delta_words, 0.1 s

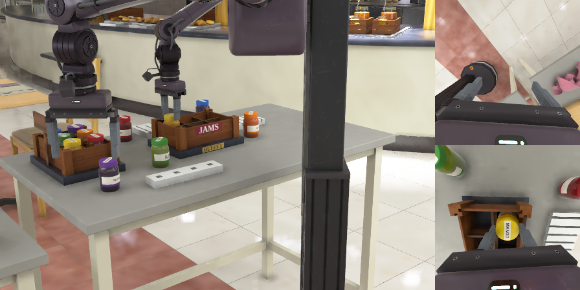R -167 477 1906, 0 100 -1, -69 0 72, 49. L -268 342 1088, 0 100 0, -99 0 10, 110. Base. Camera 586, -1 29 96, 100 2 0

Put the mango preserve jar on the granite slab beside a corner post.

R right 1 tipaway 0 open 13 L right 0 B500500500
